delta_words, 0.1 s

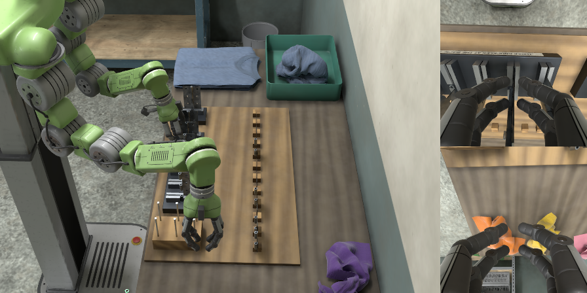R -62 1151 890, -1 97 -26, 100 0 -4, 13, tips 18 -15 146, 18 14 147, -18 15 147, -18 -14 147. L -160 1265 1440, 26 97 -2, 4 0 100, 10, tips 19 14 147, 18 -13 146, -18 -13 146, -18 13 146. Base. Camera 1369, -1 68 74, 100 2 0

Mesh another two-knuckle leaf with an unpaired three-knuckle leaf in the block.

R close 1t500501500i500500500m500499500r500500500 L up 2 open 3t500501500i500498500m500499500r500503500 B500500500
